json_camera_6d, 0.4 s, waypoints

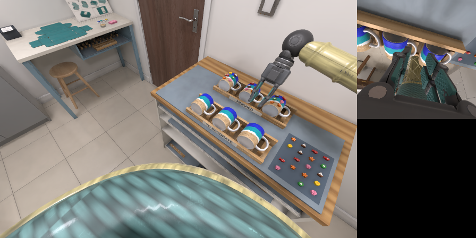R 341 -81 630, -34 80 49, 70 56 -44, 32. Base. Camera 1435, 0 -61 -80
{"arm": {"position": [0.341, -0.081, 0.630], "rotation": [0.627, -0.194, 0.754, 0.700, 0.565, -0.437], "gripper": 0.032}, "base": [0.000, 0.000, 0.000]}

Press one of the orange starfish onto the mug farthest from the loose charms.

{"arm": {"position": [0.475, -0.029, 0.601], "rotation": [0.699, -0.478, 0.533, 0.709, 0.565, -0.423], "gripper": 0.032}, "base": [0.000, 0.000, 0.000]}
